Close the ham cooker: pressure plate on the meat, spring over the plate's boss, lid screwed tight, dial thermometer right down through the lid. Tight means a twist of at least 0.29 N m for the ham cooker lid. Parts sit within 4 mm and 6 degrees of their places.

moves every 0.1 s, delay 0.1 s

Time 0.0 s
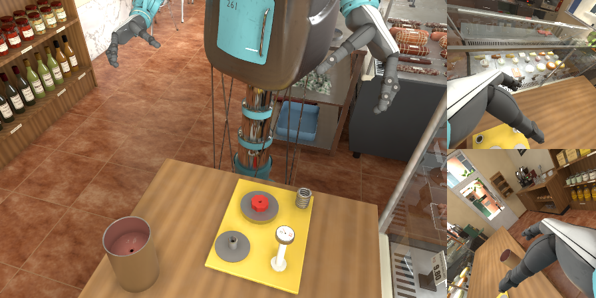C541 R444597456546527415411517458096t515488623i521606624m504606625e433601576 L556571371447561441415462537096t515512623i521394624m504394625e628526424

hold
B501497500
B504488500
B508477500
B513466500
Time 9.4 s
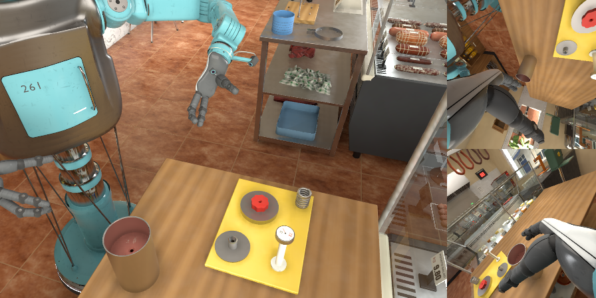C541 R410625367592527527523517404096t515488623i521606624m504606625e302648398 L500606406525502403583449520096t515512623i521394624m504394625e492595525

L537498455480473557500e503535468
L543512459485472558500e501533465
L545528462490471558500e499530463
L541544464495470558500
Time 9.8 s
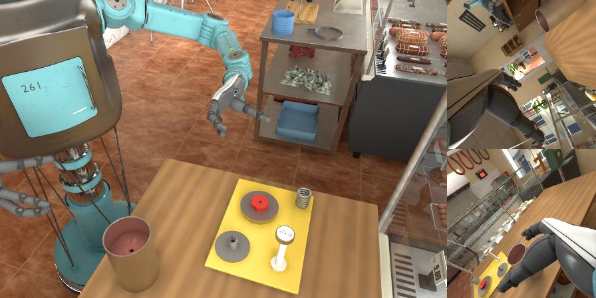C541 R410625367592527527523517404096t515488623i521606624m504606625e302648398 L516609390553512416581522555096t515512623i521394624m504394625e493606515

L533559466500470557500
L521566470505471555500e494520457
L509564474508472550500e493514457
L497557479511474544500
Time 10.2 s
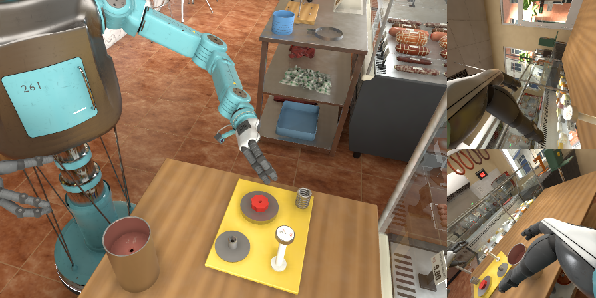C541 R410626367592527527523517404096t515488623i521606624m504606625e302649398 L528639376551567446503561579096t515512623i521394624m504394625e491617492

L489544484512477537500
L484531488512479531500e495497465
L482520491512481525500e496493468
L482510494511483520500e497491472
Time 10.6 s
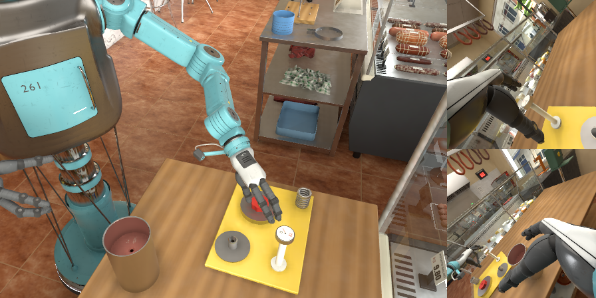C541 R410625367592527527523517404096t515488623i521606624m504606625e302648398 L522654372526593472453537580096t515512623i521394624m504394625e488617477

L483503497511485517500e497490475
L484498499510487514500e497489478
L485496500509489511500e497489481
L486495501508490508500e498489483
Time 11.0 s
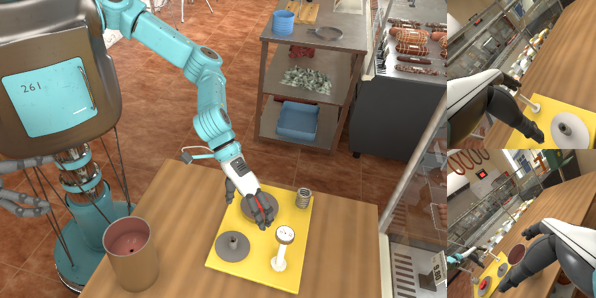C541 R410625367592526527523517404096t515488623i521606624m504606625e302648398 L515655372510599488434516573096t515512623i521394624m504394625e487614469

L488494501507492507500
L491495502506494505500
L493496502505496504500
L496497501503497502500
